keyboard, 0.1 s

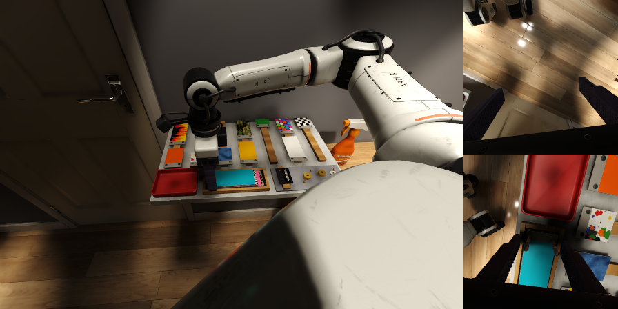R -57 418 323, 0 100 0, -9 0 100, 68. L -404 205 15, 0 100 0, -76 0 -65, 128. Base. Head -40 46. Camera 459, 0 72 70, 100 0 0

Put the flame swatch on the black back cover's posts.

R> r15 q4
